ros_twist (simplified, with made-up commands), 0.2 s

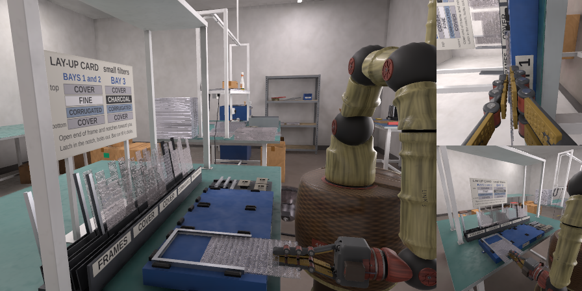R 519 90 795, 62 -79 -1, 0 1 -100, 3. Base. Camera 1003 461 1152, -63 -76 -17, -77 64 -2

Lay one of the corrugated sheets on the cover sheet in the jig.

twist: {linear: {x: 0.000, y: 0.000, z: 0.000}, angular: {x: 0.00, y: 0.00, z: 0.00}}
gripper: {position: 0.013}
cmd_vel: {linear: {x: 0.000, y: 0.000}, angular: {z: 0.00}}
